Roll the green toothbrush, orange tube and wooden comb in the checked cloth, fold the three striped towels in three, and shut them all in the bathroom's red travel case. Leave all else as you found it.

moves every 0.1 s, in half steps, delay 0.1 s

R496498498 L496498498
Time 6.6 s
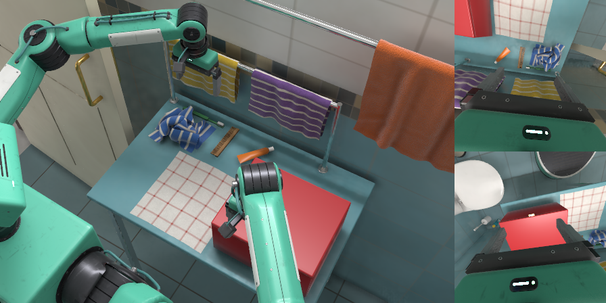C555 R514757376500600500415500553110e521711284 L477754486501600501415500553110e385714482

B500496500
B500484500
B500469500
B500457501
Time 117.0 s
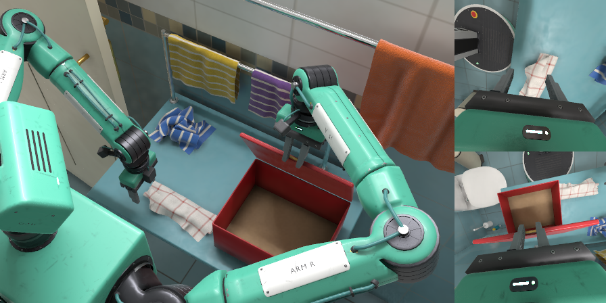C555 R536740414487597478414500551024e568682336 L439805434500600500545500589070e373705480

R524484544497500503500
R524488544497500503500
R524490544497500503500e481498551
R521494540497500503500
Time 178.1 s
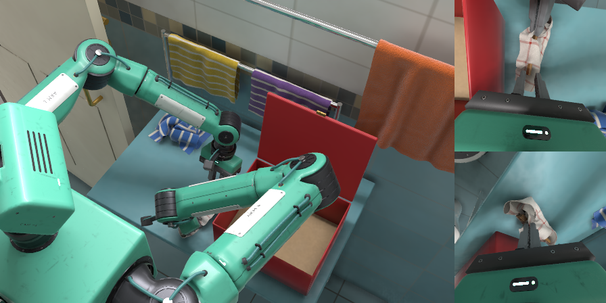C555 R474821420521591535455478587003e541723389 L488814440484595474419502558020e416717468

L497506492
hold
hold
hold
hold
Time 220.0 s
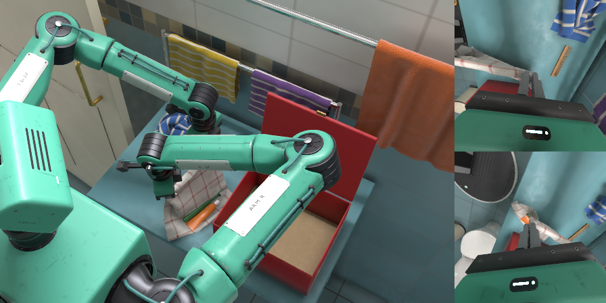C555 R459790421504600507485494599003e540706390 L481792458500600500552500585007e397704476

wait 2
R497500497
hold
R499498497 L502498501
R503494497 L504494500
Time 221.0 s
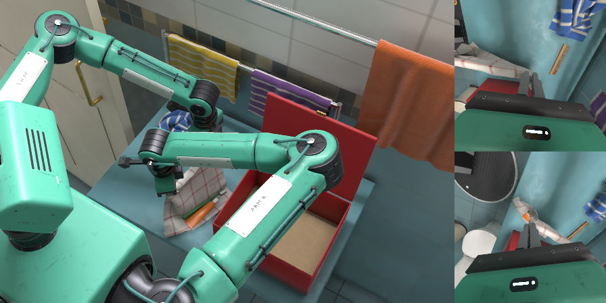C555 R460788422504600506486495599003e541705389 L483790458500600500552500585007e398702476

R511480500 L511476500
R509480500 L511476500
R511480500499502502500 L509478500
R509478500 L510478498
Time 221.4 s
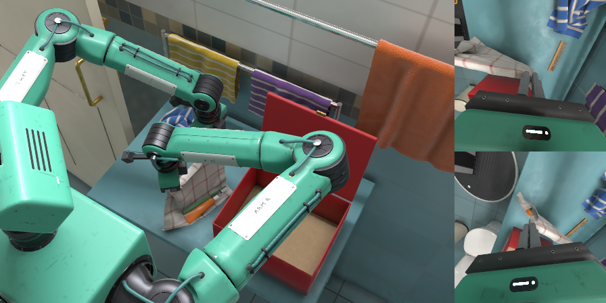C555 R463784422503600505487495599003e544703387 L485785458500600500552500585007e399701475

R509478500498502499500 L510476498
R506478501 L507476499
R506480501499502502500 L504476500
R505480498499502502500 L504476500
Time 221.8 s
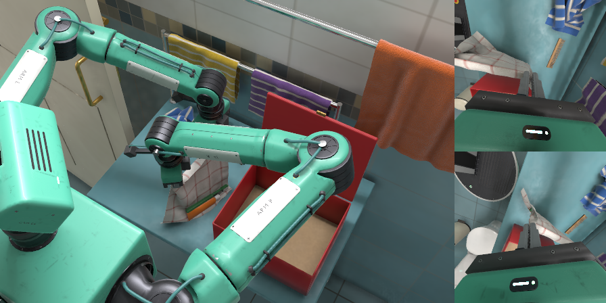C555 R465779423503600504488496599003e545700385 L487780458500600500552500585007e400699474

R505478498 L505476498e507488494
R505476498498502499500e503486493 L505476498e507488494
R505476498e503484493 L505476498e506490496
R504476500500502500500 L505476498
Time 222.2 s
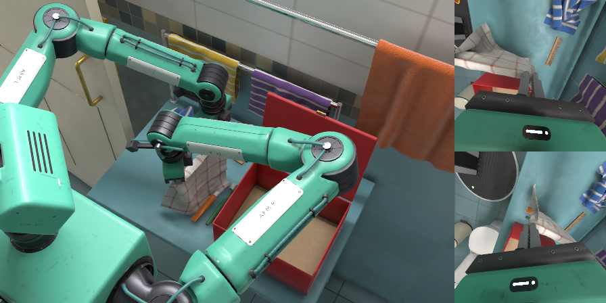C555 R467775423503600503490497599003e546698383 L489775459500600500552500585007e400696474

R503478499500502500500 L505476498
R503478497500502500500 L505476498
R503478497499502502500 L503476499
R503476499499504502500 L503476499
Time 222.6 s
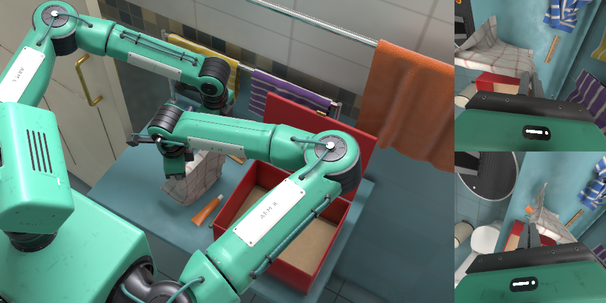C555 R468770423502600503491497600003e547695381 L490770458500600500552500585007e401694473

R503476499 L503474499
R501476498498502499500 L501474498
R501476498498502499500 L500476500
R498476499499504502500 L500476500
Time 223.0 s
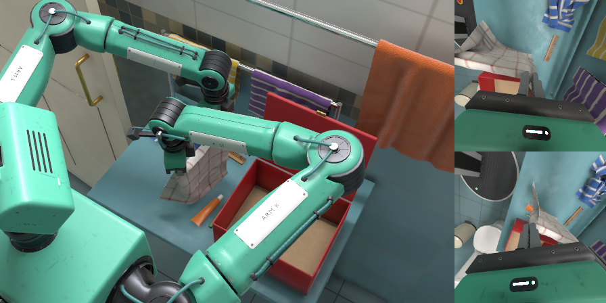C555 R468765423502600502493498600003e548693380 L490765458500600500552500585007e401691473

R497478501 L500476500
R498478499497502501500 L497474501e502488496
R498476499497504501500 L497474501e500484496
R497476501 L496476500
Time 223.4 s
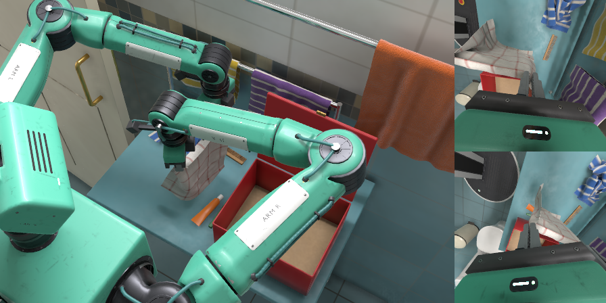C555 R468760423501600501496499600003e548691379 L490760459500600500552500585007e400689472

R495476502497504501500 L496478500
R495480502 L497478501
R496484500 L497482501
R498488499500502500500 L496486500
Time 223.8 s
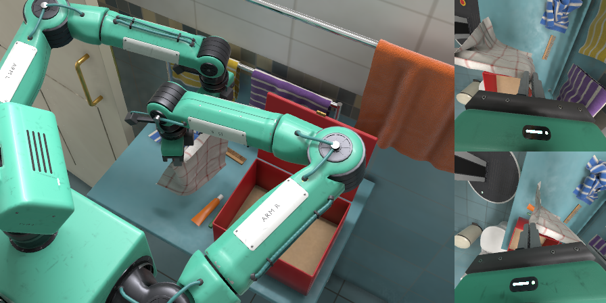C555 R468756424500600500498500600003e548689379 L490756459500600500552500585007e399686472

R498490499 L496490498
hold
hold
hold
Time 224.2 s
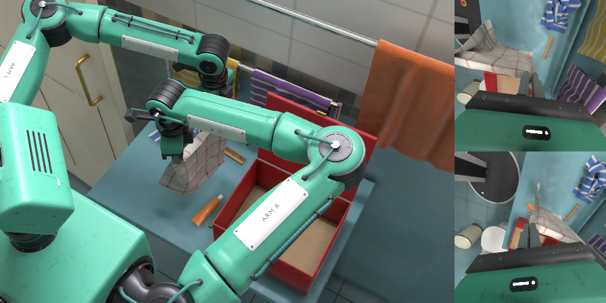C555 R468754424500600500499500600003e547688379 L490754460500600500552500585007e399685472

hold
hold
hold
hold
hold
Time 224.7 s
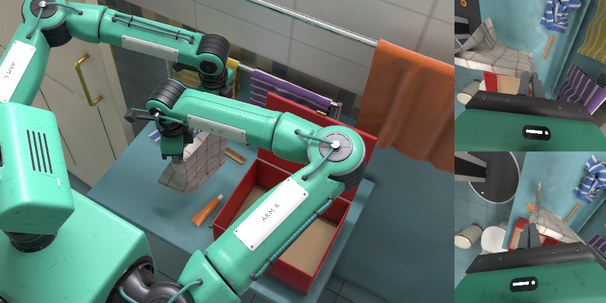C555 R468754424500600500499500600003e547688379 L490754460500600500552500585007e399685472

hold
hold
L498498499
hold
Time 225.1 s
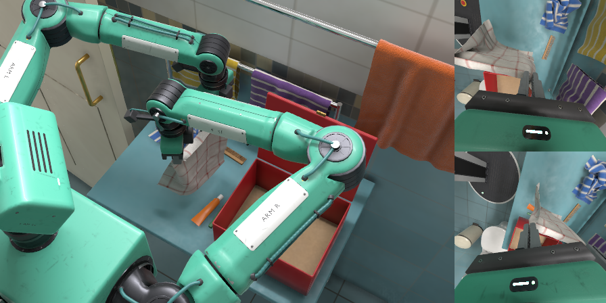C555 R468754424500600500499500600003e547688379 L490754460500600500552500585007e399685472

hold
hold
hold
R497498497499494502500 L489498500500494500500
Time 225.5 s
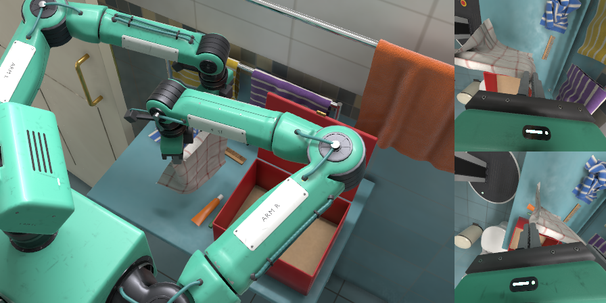C555 R468754424500600500499500600003e547688379 L490754460500600500552500585007e399685472

R494500493499484502500 L479498504500488500500
R493500490497476501500e499504502 L467498505497482501500
R492500490497472501500e498506504 L460498506497476503500
R491500491499470502500e501508503 L457498507497474503500
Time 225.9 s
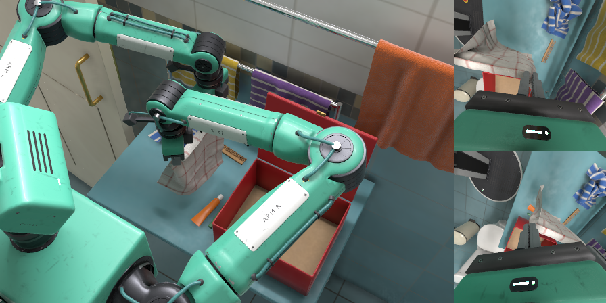C555 R467755423499600499488501599003e548688379 L486754460500600499545501589007e395685473

R493500492498468504500 L456498504499474502500
R493500492497470503500 L457498503499474502500
R493500492497470503500 L457498503497474503500
R491498491498470504500 L455498502497476503500e468494503
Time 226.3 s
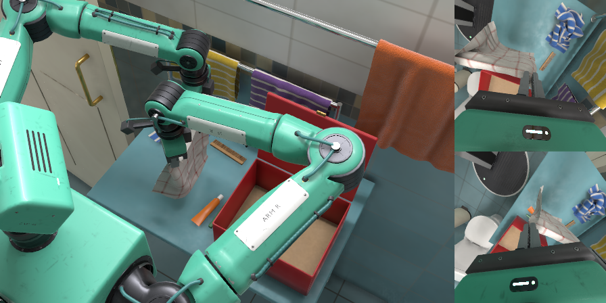C555 R466755422498600497466503594003e548690379 L477754462499600498526503596007e386684475

R491498491498470504500 L456498500498476504500
R491498491498470504500 L457496498498476504500
R492500494498472504500 L455498497498476504500
R491500496498472504500 L453500496498476504500
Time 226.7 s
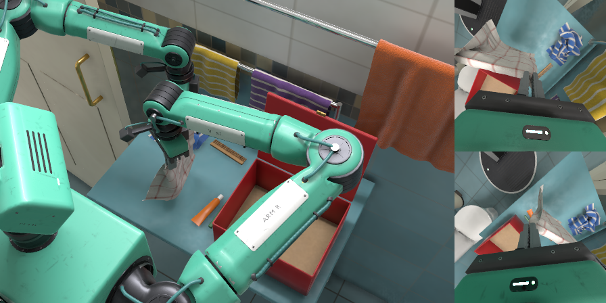C555 R464755421496600495445503584003e547692380 L467754462497600495508505600007e378682475

R489498495498470504500 L454498495498476505500
R487498494498468504500e497508507 L452496494498476505500
R487498494498468505500e494506508 L453498492498476504500
R488498497498470505500 L453498492498476504500
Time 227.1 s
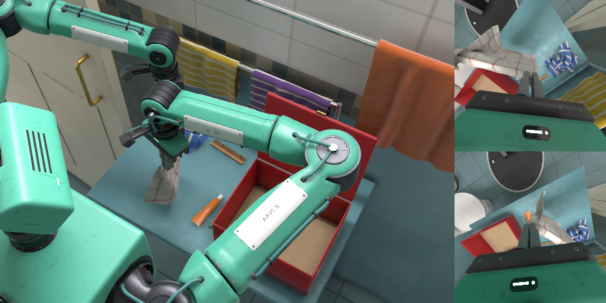C555 R462755420495600492428502569003e547694382 L457754462495600493489507599007e369682476

R487500499498470504500 L454498490498476505500
R487500499500470504500 L454498490498476505500e467496496
R488498497499470506500 L455498488498476505500e463492494
R488498497498470505500 L456498487498478505500
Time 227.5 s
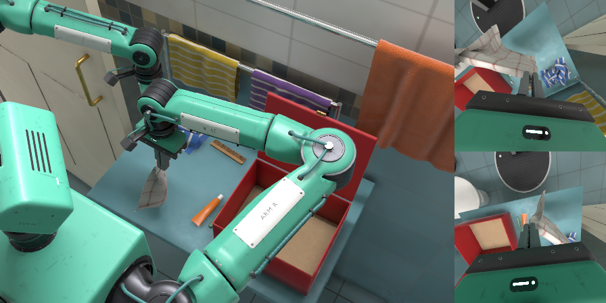C555 R459755420493599490414500551003e545696384 L447754460494599490471508595007e360681475

R488498497498470505500 L457498487499478506500
R487500499499470506500 L457498487499478506500
R488500501499470506500 L458498486498478505500
R488500503499470506500 L458500486498476505500
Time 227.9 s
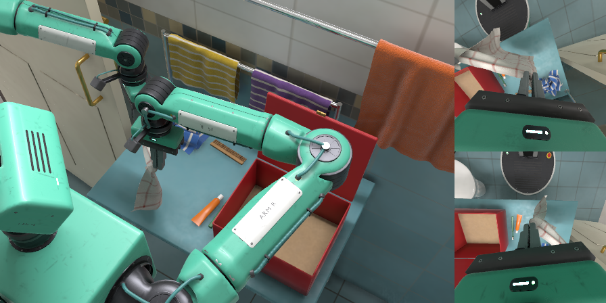C555 R456755420492599487405496530003e544699386 L438754458492599487455508589007e352680474

R486502502499470506500 L458500486499476506500
R487502501499470506500 L461500485499478508500
R486502502499470508500 L461502485499478508500
R488504503499470508500 L460504482499478508500e471498491
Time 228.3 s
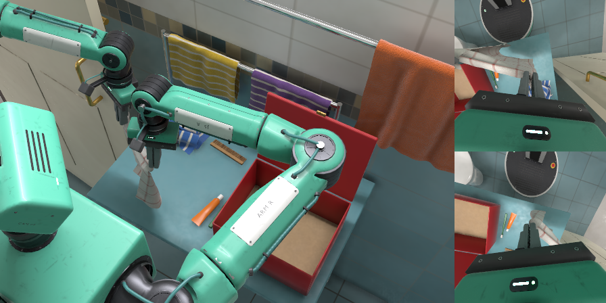C555 R453756421490598484401491507003e542703389 L429755455490598484440507579007e344681472

R487504501500470509500e491516509 L461504480499478508500
R487504499500472509500e492510507 L464504477497480507500
R487508499499472508500 L465506475497480507500
R486514496499472508500 L463512475499480508500
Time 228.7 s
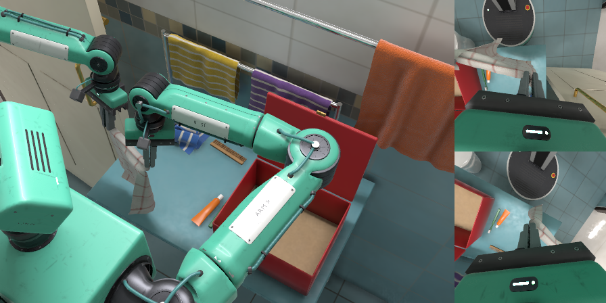C555 R450757422488597481402485485003e540706391 L420756451488597481427505568007e337681470

R484518493498474510500 L464518473499482508500
R484524491499476508500 L471522472498484505500
R485528489499480508500 L475526473498486505500
R489522491499486506500 L481522478498490505500
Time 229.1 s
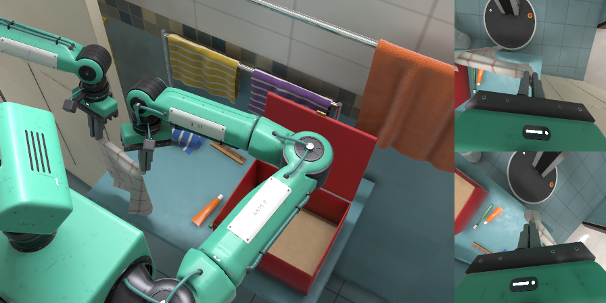C555 R447761422486596476408478467003e537711393 L413760446486596477418502557007e331683469

R494516493500490504500 L487516485500494504500
R498506495 L493506490
L498500495499500502500
R500498496
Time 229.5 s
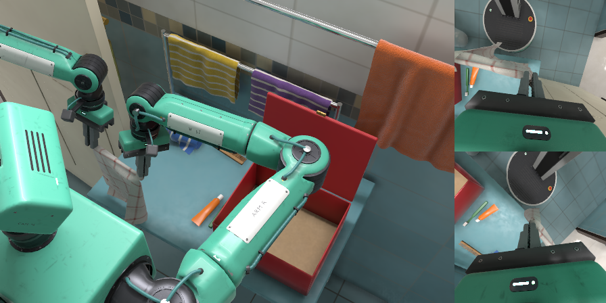C555 R445765421484595475412475459003e537715393 L409764443485596476415500553007e330685469

hold
hold
L500498496
R502498496
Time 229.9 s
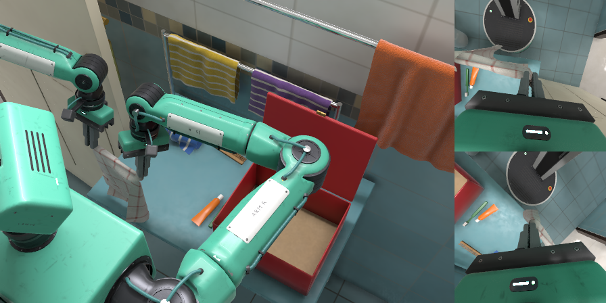C555 R445765421484595475412475460003e537715393 L409764443485596475415500553007e330685469

R504498495
hold
hold
hold
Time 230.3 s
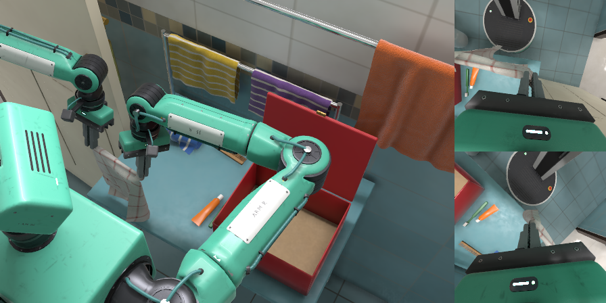C555 R445765421484595475412475460003e537715393 L409764443485596475415500553007e330685469

hold
hold
hold
hold
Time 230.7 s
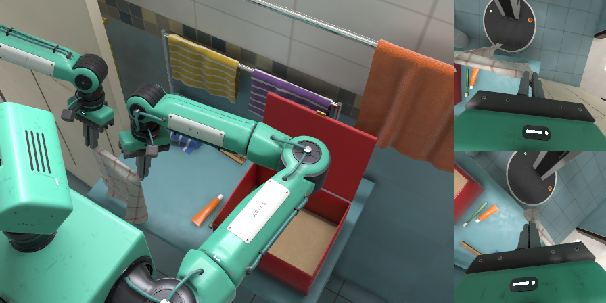C555 R445765421484595475412475460003e537715393 L409764443485596475415500553007e330685469

hold
hold
hold
hold
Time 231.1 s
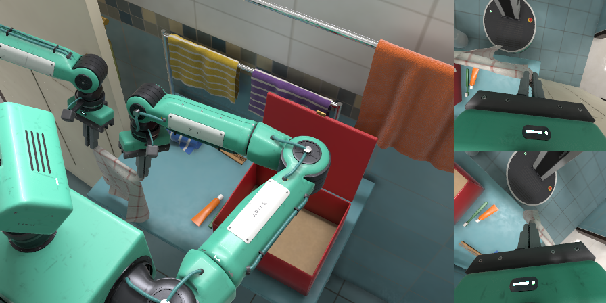C555 R445765421484595475412475460003e537715393 L409764443485596475415500553007e330685469

hold
hold
hold
hold
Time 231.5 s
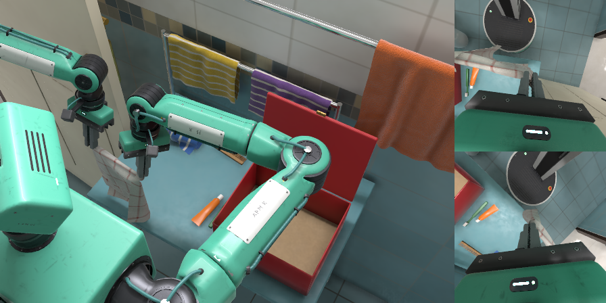C555 R445765421484595475412475460003e537715393 L409764443485596475415500553007e330685469

hold
hold
hold
hold
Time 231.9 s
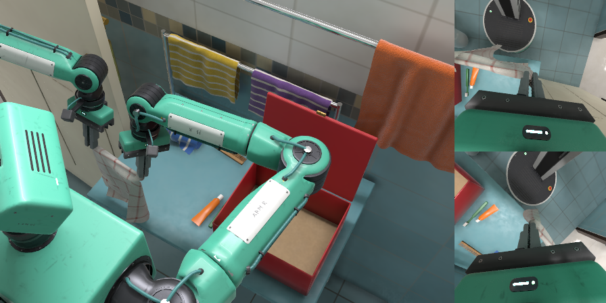C555 R445765421484595475412475460003e537715393 L409764443485596475415500553007e330685469

hold
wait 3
R509500495502490501500 L508498497
R517500497504482502500 L517500497503500499500
R526500496505476502500 L526500496e529488509
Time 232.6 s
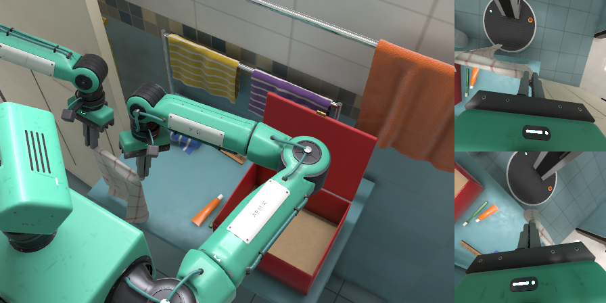C555 R445765420485596475413475457003e537715393 L410764443485596475415500553007e331685469

R528502495507472503500 L528500495503500497500
R526502496509472504500 L526502496505500498500
R521504498509474504500 L519504497506498496500
R515512500510474502500 L513510499506498496500
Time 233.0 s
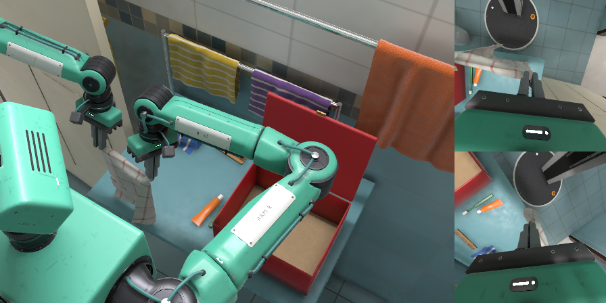C555 R451766420486596477424475440003e541716390 L416765443486596477415500553007e337683471

R510520502511476500500 L510520502506500496500
R507532503509480500500 L507534503509500495500
R507544503510482498500 L505544504509500495500
R506544505511488496500 L506542507509500495500
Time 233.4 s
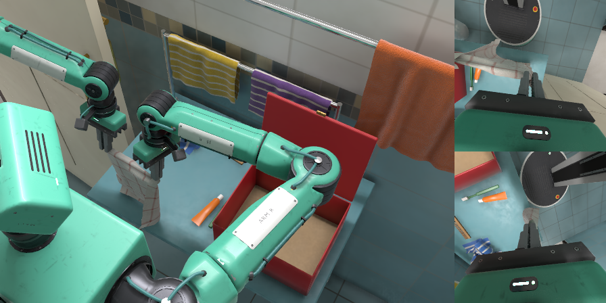C555 R453770421489598482436479426003e542719389 L418770443489598482415500552007e339685472

R507536510509496495500 L507536510509500495500e510508507
R507530519509500495500 L505530518510502493500e507508503
R506530525509500495500 L506528525510502493500e498526505
R507528529510500493500 L507528529509500495500e492540507
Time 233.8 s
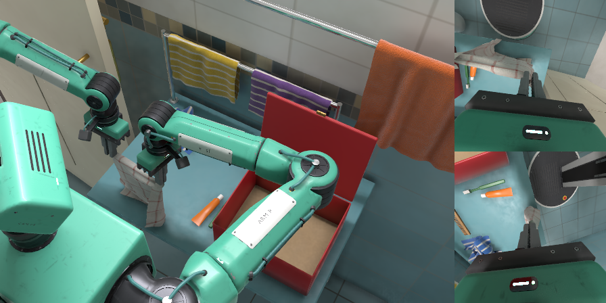C555 R455779424493599488440486421003e541722389 L419778446493599488415500553007e341687473

R508526532510500493500 L507526534509498495500e493534506
R509526533509500495500 L507526534511500496500
R510526531509500495500 L508526530511500496500
R511526529509500495500 L511526529509500495500
